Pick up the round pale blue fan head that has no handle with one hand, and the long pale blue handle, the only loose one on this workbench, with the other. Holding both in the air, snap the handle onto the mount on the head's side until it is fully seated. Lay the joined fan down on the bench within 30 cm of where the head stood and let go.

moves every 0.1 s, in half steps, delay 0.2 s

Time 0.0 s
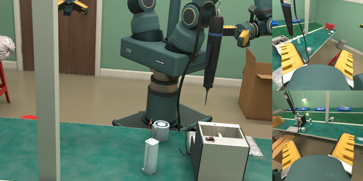C522 R435566616530524408405494468087e456490704 L583569562413514453452496588087e599485607

hold
R500504500 L500504500
R500516500e500518500 L500518500e500518500
R500534500e502534501 L500534500e499534502
R500548500e500546500 L500548500e502546500
R500554500e495548495 L500554500e506550492
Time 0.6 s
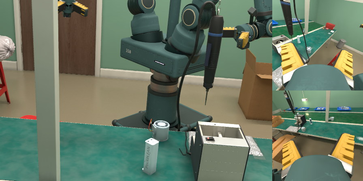C522 R435568616530524408405494468087e456492704 L583572562413514453452496588087e599486606

R500554500e495548497 L500554500e506550492
R501544498e498544500 L500544498e500544498
R500542500e500542500 L500540500e498542500
R500542502e500542500 L500540500e498542500
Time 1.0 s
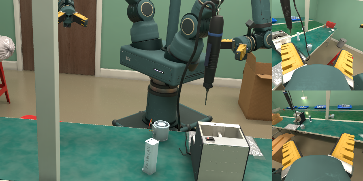C522 R435578616530524408405494468087e455502703 L583581562413514453452496588087e600497605

R500538500e502540501 L500538500e497538505
R500526500e508534506 L500526500e493532512
Le492516510
hold
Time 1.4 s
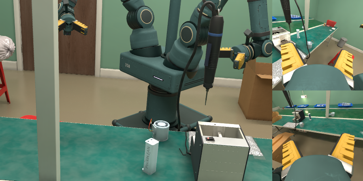C522 R435588616530524408405494468087e455511704 L583591562413514453452496588087e600505606

L500500500
hold
hold
R508504492
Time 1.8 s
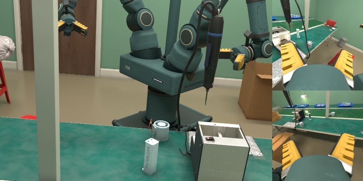C522 R435588616530524408406494468087e456513704 L583591562413514453452496588087e598507607

R522510480502502501500
R539516466506502501500
R551522455508504500500
R564528443510506500500
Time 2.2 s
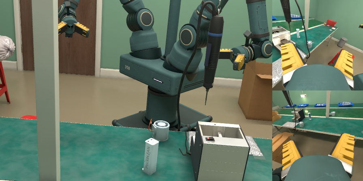C522 R438589614529525408405494469087e456513703 L583591562413514453452496588087e599507607

R574532434513506501500
R581534429513506501500
R581534429511506502500
R580534431511506502500
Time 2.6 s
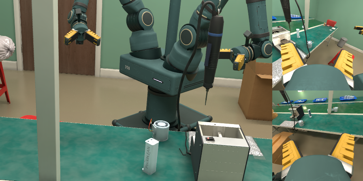C522 R452595601526532409404496471087e456513696 L583591562413514453452496588087e599507607

R581534429513506503500
R581534429513506503500
R580532431513506501500
R578532431511506502500
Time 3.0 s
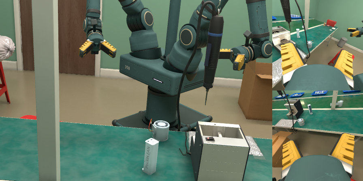C522 R469603586522540411403498475087e458515682 L583591562413514453452496588087e599507607

R579532429511506502500
R579532429513508501500
R577532430513508501500e596508415
R577532430511506502500e620510417
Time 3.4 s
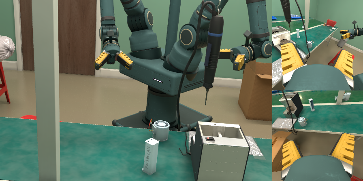C522 R486610571518548414402499479087e467517664 L583591562413514453452496588087e599507607

R579532429511506502500e632516424
R581532429511506502500e634524434
R577530430511506502500e628532444
R579532429511508502500e626540451
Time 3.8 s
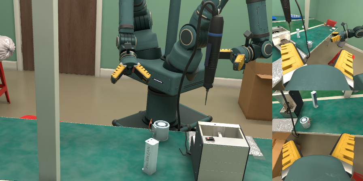C522 R503617556515555418402500483087e490520646 L583591562413514453452496588087e598507607

R575532428511508502500e613548458
R565538430509506502500e595558460
R555542431507504502500e575566461
R539542439e553566464
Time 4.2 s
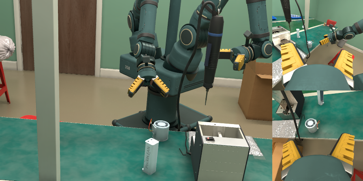C522 R519624541511562422401501487087e515528635 L583591562413514453452496588087e599507607

R524538449e534558469
R513530462500502500500e521546476
R506520474e511532485
R501510487500500500500e504516493
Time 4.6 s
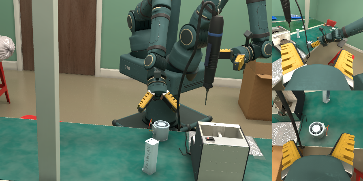C522 R527633529509564424401500489087e526542628 L583591562413514453452496588087e599507607

hold
hold
hold
R500506492
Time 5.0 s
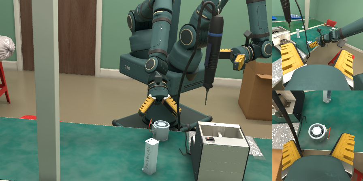C522 R528635527509564424401500489087e528546626 L583591562413514453452496588087e599507607

R500514484
R500524473500498500500e494534483
R502530467500496500500
R502532465
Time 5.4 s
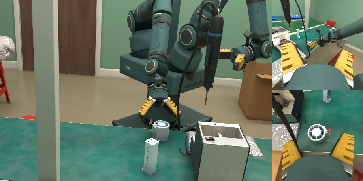C522 R528636525509564424401500489087e527548625 L583591562413514453452496588087e599507607

R501528469
R503520477
R502512483
R502506489
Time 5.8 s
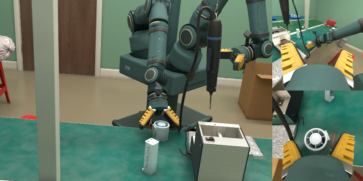C522 R528643518510565424401500486087e523556620 L583591562413514453452496588087e598507607

R498504492
hold
R499502496498502500460
R501502498500502502460
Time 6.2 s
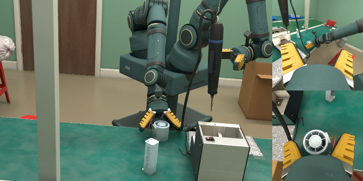C522 R528643517511564424401501486087e521559619 L583591562413514453452496588087e598507607

R501502498500502502460
hold
hold
R499502496500504500460
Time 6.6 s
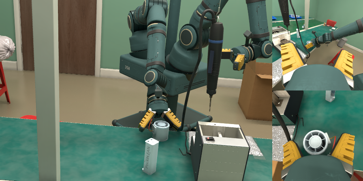C522 R528643517511564424401501486085e521559619 L583591562413514453452496588087e598507607

R499502496500504500490
R497502497500504502490
R497502497500502502490
hold
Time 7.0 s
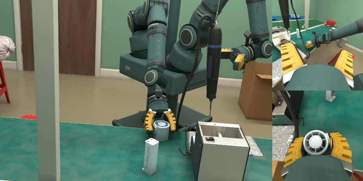C522 R529644517511564424401501486056e522559619 L583591562413514453452496588087e598507607

hold
hold
hold
hold
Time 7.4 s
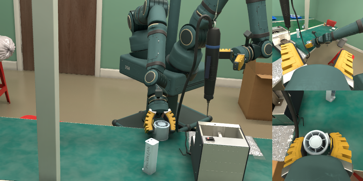C522 R529644517511564424401500485055e522559619 L583591562413514453452496588087e598507607

hold
R493498498500500500500
R485492498500494500500
R473486500500484500500
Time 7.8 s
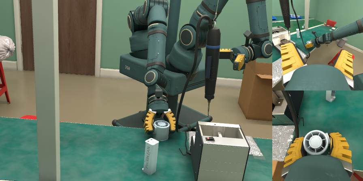C522 R529644517511564424401500485055e522559619 L583591562413514453452496588087e598507607

R468486504500476500500
R470492505502478500500
R478494503500480500500
R485500506500482500500
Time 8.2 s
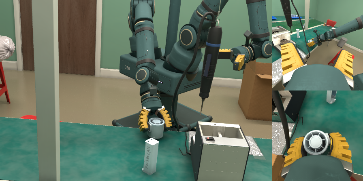C522 R523642517521565426404500473055e508557619 L583591562413514453452496588087e598507607

R485504506500484500500
R476496504500484498500
R470488503498478499500
R464492505498474499500
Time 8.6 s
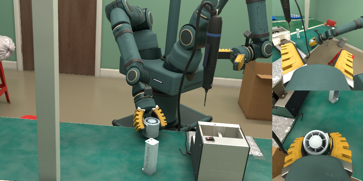C522 R520642518529565430408500462055e484564620 L583591562413514453452496588087e598507607

R463498507500470498500
R463502507500468500500
R467506506500472500500
R477512506500478498500
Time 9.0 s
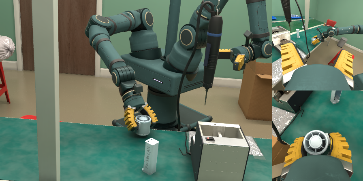C522 R513641519540565435415500448055e463584626 L583591562413514453452496588087e598507607

R484514504500484498500
R490512502498490500526
R496508501
R500504500500498500500
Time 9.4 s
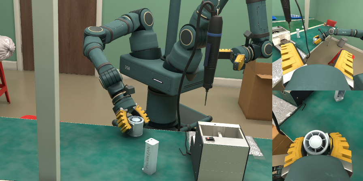C522 R507643520551564443425501434055e459597628 L583591562413514453452496588087e598507607

hold
hold
hold
hold
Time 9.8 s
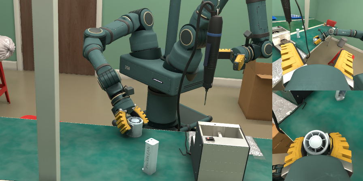C522 R507644520552564443426500432055e459598628 L583591562413514453452496588087e598507607

hold
hold
R497496503500504500500
R494490508500510500500
